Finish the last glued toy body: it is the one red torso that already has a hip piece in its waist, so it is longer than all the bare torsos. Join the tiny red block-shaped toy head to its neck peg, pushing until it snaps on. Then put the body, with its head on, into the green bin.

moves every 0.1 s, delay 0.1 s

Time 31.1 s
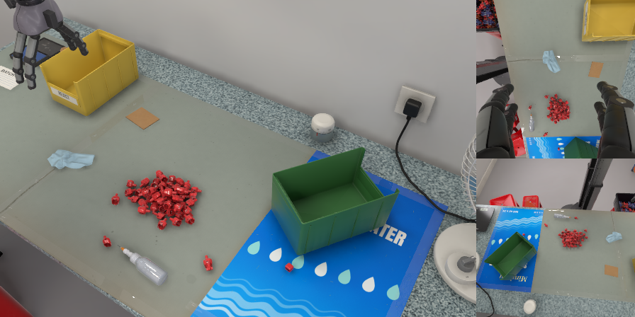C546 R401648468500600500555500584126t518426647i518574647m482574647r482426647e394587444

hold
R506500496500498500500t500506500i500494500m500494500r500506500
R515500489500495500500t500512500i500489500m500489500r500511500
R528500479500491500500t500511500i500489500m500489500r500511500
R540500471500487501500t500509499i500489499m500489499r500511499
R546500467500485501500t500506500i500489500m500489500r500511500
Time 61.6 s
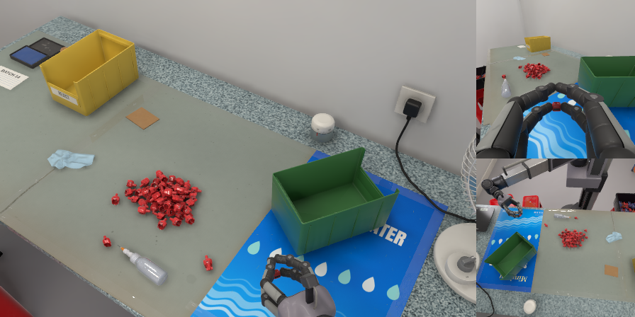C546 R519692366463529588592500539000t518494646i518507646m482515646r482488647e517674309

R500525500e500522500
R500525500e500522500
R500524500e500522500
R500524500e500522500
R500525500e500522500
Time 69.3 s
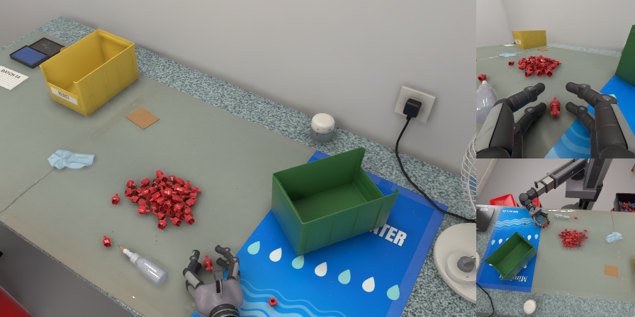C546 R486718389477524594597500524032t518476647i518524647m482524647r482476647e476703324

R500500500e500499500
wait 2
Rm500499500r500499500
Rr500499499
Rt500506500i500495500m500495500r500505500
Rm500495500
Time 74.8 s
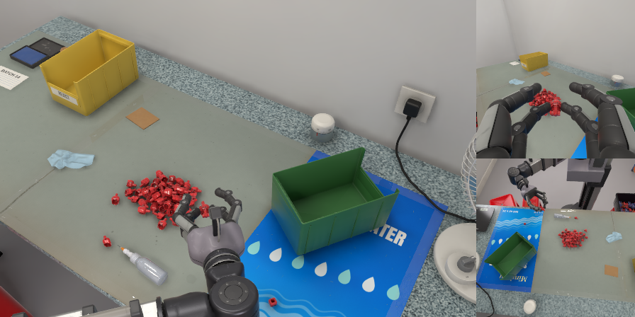C546 R486669389477523595597501524043t518471647i518529646m482515646r482485647e476655324

R500489500e500486501
R500495500e500494500
hold
hold
R501505499498505500500
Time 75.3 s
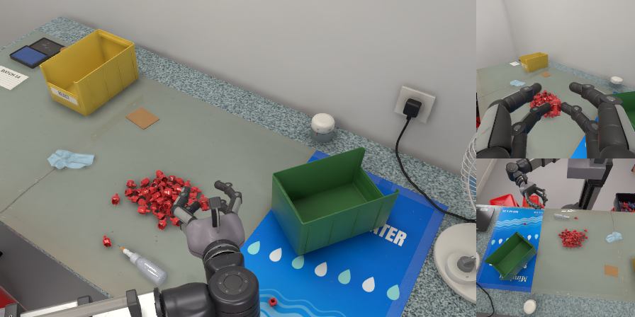C546 R486666388477524594597501524043t518471647i518529646m482515646r482485647e476651324

R501511497495510499500
R501517496491516499500
R503522496488520499500
R503524495487523500500
R504525495486524501500
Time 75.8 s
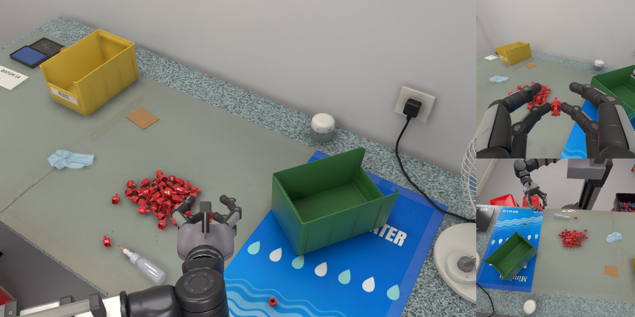C546 R488676387506540591600501493043t518471647i518529646m482515646r482485647e460651323

R505525496486524502500
R506524497487524503500
R507524496487525505500
R507523496487525506500
R508522498488524507500
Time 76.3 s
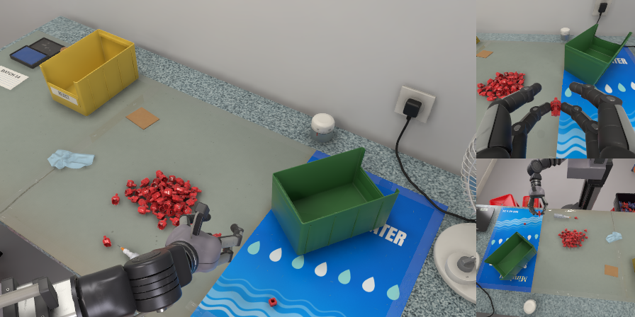C546 R492689384538562569587501450043t518471647i518529646m482515646r482485647e446651332

R509521498489524508500
R510520497489524509500
R511519497490525510500
R513520497491527512500
R516520496491529514500
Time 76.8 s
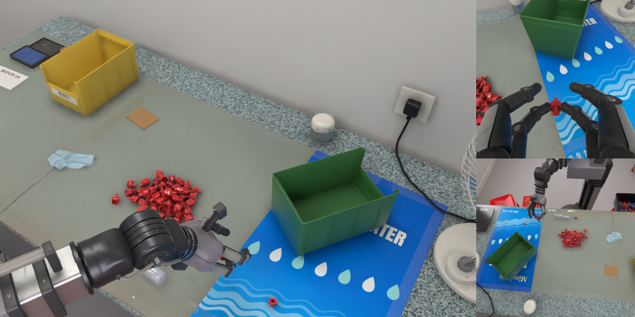C546 R498700382549580535556502417043t518471647i518529646m482515646r482485647e446651347

R518520494492532516500
R519519492493534518500
R520517490496534519500
R521514489499535520500
R522512488501535520500
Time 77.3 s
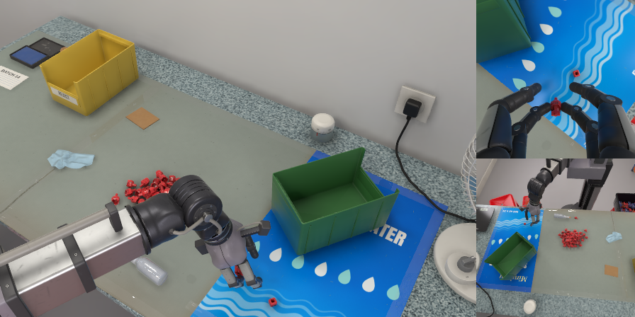C546 R508710376530596501496502400043t518471647i518529646m482515646r482485647e468651362

R521508486503534520500
R520506484506535519500
R519503483509535518500
R517500482511535516500
R516497482512533514500
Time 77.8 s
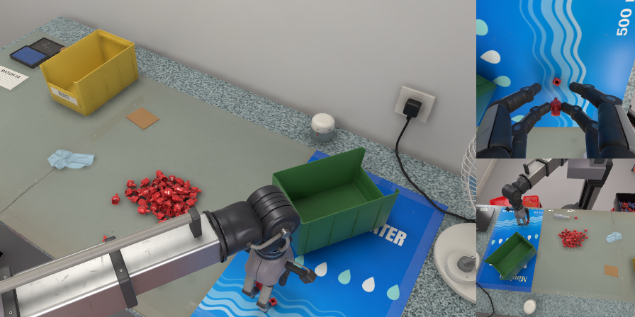C546 R517712367497600506436502423043t518471647i518529646m482515646r482485647e497651354

R512495485511528511500
R508495489509520507500
R504497494505510504500
hold
R500500500500500500500
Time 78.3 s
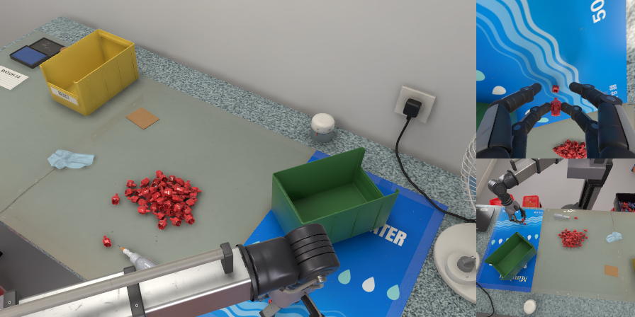C546 R521711363488597522415502447043t518471647i518529646m482515646r482485647e504651342

R500500500
hold
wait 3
R501500500
hold
hold
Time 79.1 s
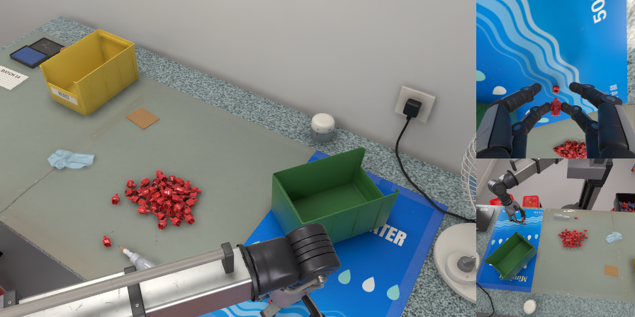C546 R521711363489597521415502447043t518471647i518529646m482515646r482485647e505651342

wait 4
R500501500
R500502500
R500503500
R500503500
R500503500
R500504500
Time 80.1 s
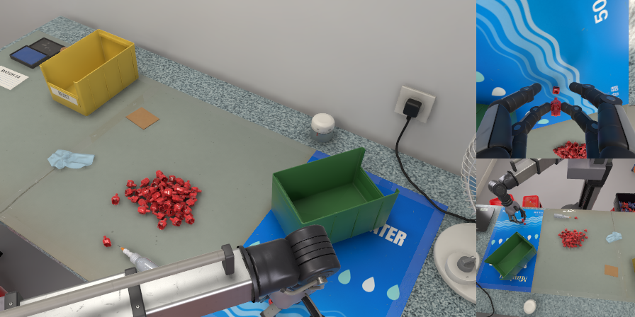C546 R521712363489597521415502447043t518471647i518529646m482515646r482485647e505652342

R500505500
R500505500
R500505500
R500504500
R500504500
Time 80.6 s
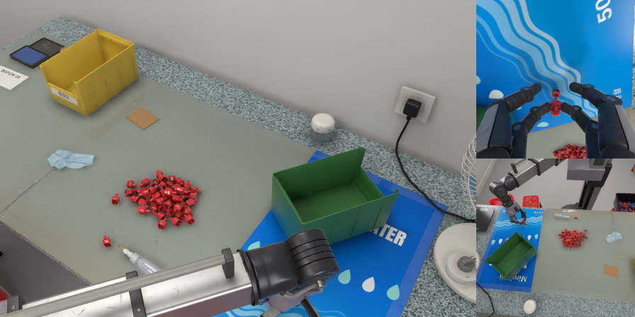C546 R521714363489597521415502447043t518471647i518529646m482515646r482485647e505655342

R500504500
R500504500
R500503500
R500502500
hold
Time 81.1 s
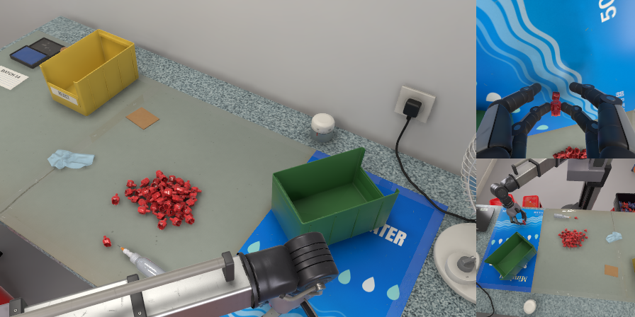C546 R521716363489597522415502447043t518471647i518529646m482515646r482485647e505657342

hold
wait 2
R500501500
R500502500
R500503500
R500504500
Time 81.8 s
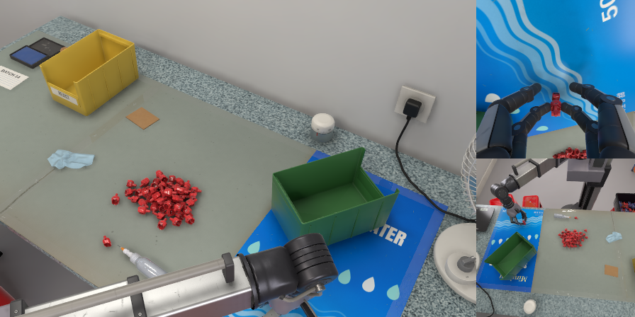C546 R521717363489597522415502447043t518471647i518529646m482515646r482485647e505657342

R500504500
R501504500
R501503500
R500502501
hold
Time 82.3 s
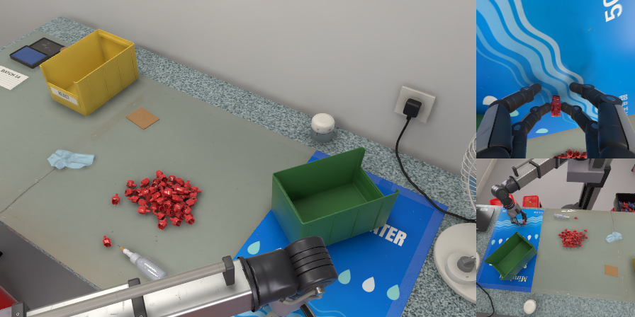C546 R521718363489597522415502447043t518471647i518529646m482515646r482486646e505659342

R500501500
hold
hold
hold
R500499500
R500495500e499494501
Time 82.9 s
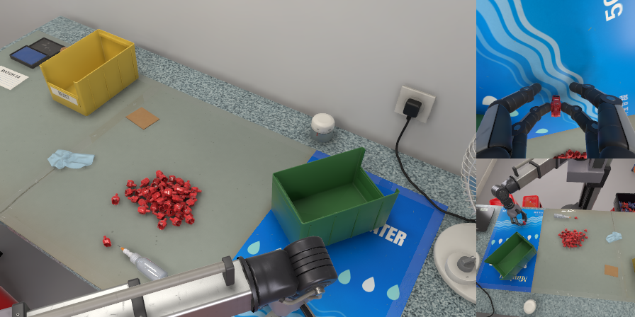C546 R521718363488597522415502447043t518471647i518529646m482515646r482485646e505659341

R500488500e499488501
R500481500e500482500
R500475500e500479499
R500471500e501478497
R500471500e501477498
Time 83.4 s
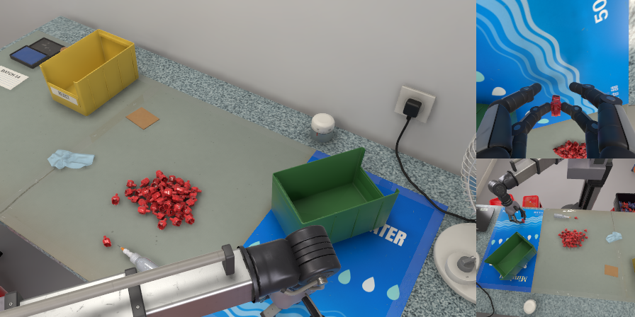C546 R521709363488597522415502447043t518471647i518529646m482515646r482485646e505649341

R500471500e500478499
R500472501e500478500
R500472500e500478499
R500472500e500478499
R500472500e500478499
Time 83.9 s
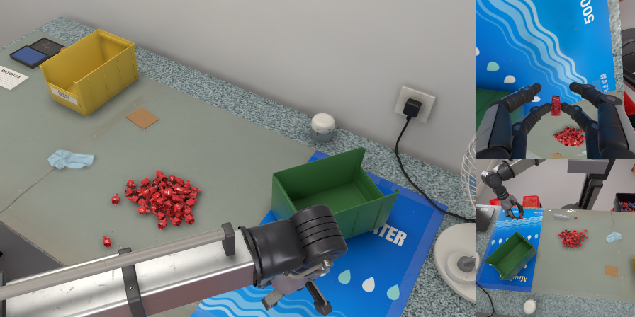C546 R521696363488597523415502447043t518471647i518529646m482515646r482485646e505637341

R500472500e500478500
R500473500e500478500
R500474500e499478500
R500479500e498478502
R500486500e499485501
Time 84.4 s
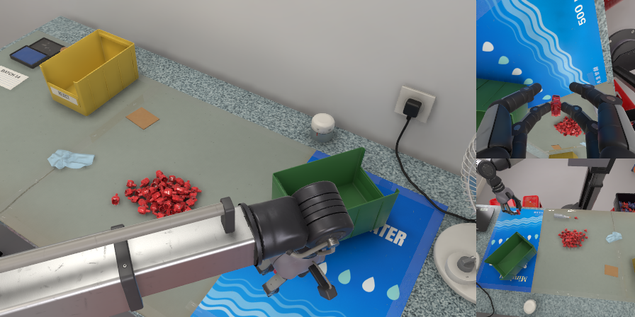C546 R521684363489597522415502447043t518471647i518529646m482515646r482485646e505624342

hold
hold
R506502507498496498500
R512503516495491496500
R519504526491484494500
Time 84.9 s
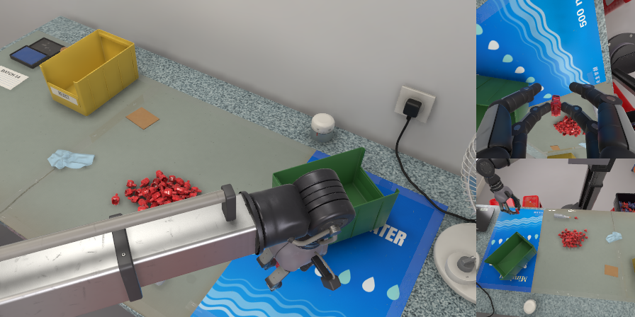C546 R524683366490598518419502442043t518471647i518529646m482515646r482485646e506623347

R524504533489479491500
R528503539489476488500
R528501541489475487500
R529498543490474485500
R530496546491472483500
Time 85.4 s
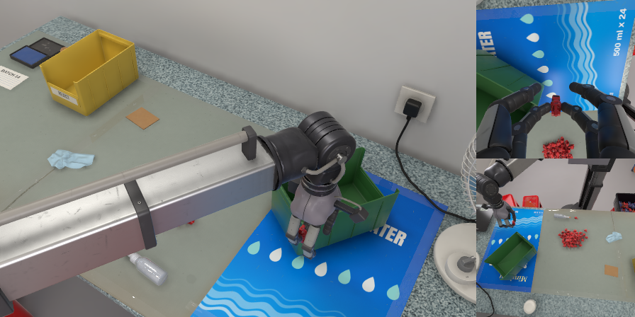C546 R539684386509600497452501412043t518471647i518529646m482515646r482486646e511623376

R528493545493472482500
R528490545495472481500
R528487545497472480500
R527484543499473480500
R527481542501473480500
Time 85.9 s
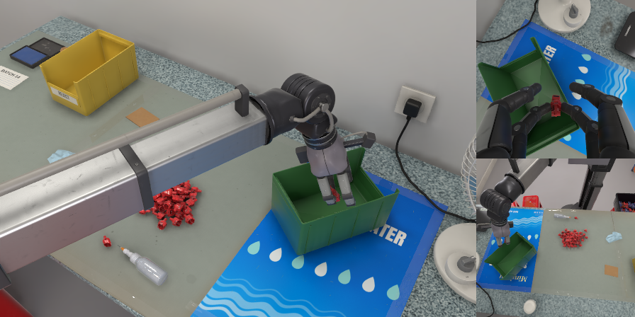C546 R555678410544590501503500400043t518471647i518529646m482515646r482486646e508623395

R526480540503474481500
R520482531504480485500
R515486521504485489500
R508491511502492494500
R503497503501498498500
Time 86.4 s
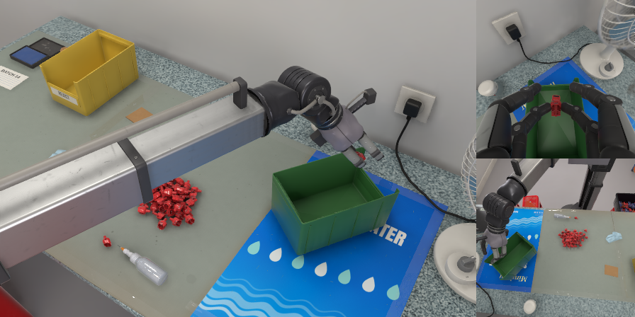C546 R566670426560577522536499407043t518471647i518529646m482515646r482486646e508623398

R500499500
R500499499501500500500
hold
R500500500
hold
